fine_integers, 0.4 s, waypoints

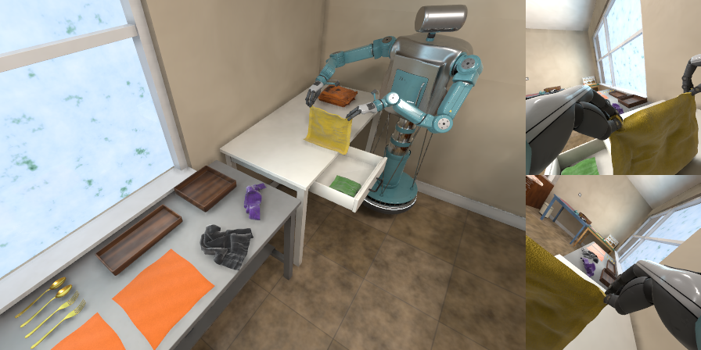R 642 -257 1029, 38 9 -92, 90 20 39, 0, tips 19 45 122, 21 56 126, 5 51 123. L 566 -29 1018, 43 -56 -71, -90 -21 -39, 0, tips 16 -47 121, 22 -54 125, 4 -53 124. Base. Camera 1660 834 1759, -40 -65 -65, -83 55 -4
64213,-25749,102859,17812,22339,4569,0,1852,4541,12219,2148,5602,12585,451,5089,12289,56604,-2917,101772,20502,-18936,11416,0,1577,-4725,12126,2169,-5362,12507,360,-5304,12372,0,0,0

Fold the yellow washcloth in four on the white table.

59655,-27366,99068,17979,22164,4549,0,2103,7713,10244,1925,2842,11148,502,4276,11801,52285,-4513,98222,20241,-19105,11378,0,2015,-7680,10316,1869,-2885,11190,477,-4263,11799,5,-6,3
